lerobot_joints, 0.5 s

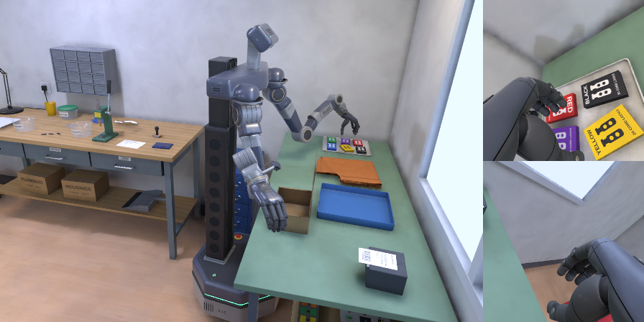R joints 48 29 29 106 19 -85 -33, 330 -619 173, 26 -22 -94, 72 -61 34, 37, tips 15 21 124, 21 72 125, 4 73 125, -12 73 122, -27 75 109. L joints 38 41 18 79 1 -82 -30, 461 596 103, -3 10 -99, -89 -46 -2, 65, tips 15 -7 125, 21 -86 126, 4 -87 125, -12 -88 121, -28 -89 109. Torso joints 549. Base. Camera 532 -1554 816, -30 86 -41, 94 34 3
{"right_j1.pos": 48.2, "right_j2.pos": 29.0, "right_j3.pos": 29.0, "right_j4.pos": 106.1, "right_j5.pos": 19.2, "right_j6.pos": -84.8, "right_j7.pos": -33.1, "right_grip.pos": 38, "right_thumb_x.pos": 15.1, "right_thumb_y.pos": 20.8, "right_thumb_z.pos": 124.2, "right_index_x.pos": 20.9, "right_index_y.pos": 72.5, "right_index_z.pos": 125.4, "right_middle_x.pos": 4.2, "right_middle_y.pos": 72.6, "right_middle_z.pos": 125.2, "right_ring_x.pos": -12.2, "right_ring_y.pos": 73.2, "right_ring_z.pos": 121.6, "right_little_x.pos": -27.4, "right_little_y.pos": 75.3, "right_little_z.pos": 109.5, "left_j1.pos": 38.0, "left_j2.pos": 41.0, "left_j3.pos": 18.4, "left_j4.pos": 79.2, "left_j5.pos": 1.3, "left_j6.pos": -82.3, "left_j7.pos": -30.5, "left_grip.pos": 67, "left_thumb_x.pos": 15.2, "left_thumb_y.pos": -7.0, "left_thumb_z.pos": 124.6, "left_index_x.pos": 20.9, "left_index_y.pos": -86.3, "left_index_z.pos": 125.8, "left_middle_x.pos": 4.2, "left_middle_y.pos": -87.0, "left_middle_z.pos": 125.3, "left_ring_x.pos": -12.2, "left_ring_y.pos": -87.9, "left_ring_z.pos": 121.5, "left_little_x.pos": -27.8, "left_little_y.pos": -89.0, "left_little_z.pos": 109.3, "t1.pos": 549.5, "forward.pos": 0.0, "left.pos": 0.0, "turn_left.pos": 0.0}

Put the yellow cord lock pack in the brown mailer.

{"right_j1.pos": 48.2, "right_j2.pos": 29.0, "right_j3.pos": 29.0, "right_j4.pos": 106.1, "right_j5.pos": 19.2, "right_j6.pos": -84.8, "right_j7.pos": -33.1, "right_grip.pos": 38, "right_thumb_x.pos": 15.4, "right_thumb_y.pos": 21.4, "right_thumb_z.pos": 124.3, "right_index_x.pos": 20.9, "right_index_y.pos": 72.6, "right_index_z.pos": 125.4, "right_middle_x.pos": 4.3, "right_middle_y.pos": 72.7, "right_middle_z.pos": 125.1, "right_ring_x.pos": -12.2, "right_ring_y.pos": 73.1, "right_ring_z.pos": 121.6, "right_little_x.pos": -27.3, "right_little_y.pos": 75.1, "right_little_z.pos": 109.5, "left_j1.pos": 34.4, "left_j2.pos": 32.2, "left_j3.pos": 18.8, "left_j4.pos": 79.8, "left_j5.pos": 2.1, "left_j6.pos": -74.0, "left_j7.pos": -27.4, "left_grip.pos": 68, "left_thumb_x.pos": 15.4, "left_thumb_y.pos": -6.7, "left_thumb_z.pos": 124.6, "left_index_x.pos": 20.9, "left_index_y.pos": -85.9, "left_index_z.pos": 125.8, "left_middle_x.pos": 4.2, "left_middle_y.pos": -86.5, "left_middle_z.pos": 125.9, "left_ring_x.pos": -12.2, "left_ring_y.pos": -87.7, "left_ring_z.pos": 121.4, "left_little_x.pos": -27.7, "left_little_y.pos": -89.0, "left_little_z.pos": 109.5, "t1.pos": 549.5, "forward.pos": 0.0, "left.pos": 0.0, "turn_left.pos": 0.0}
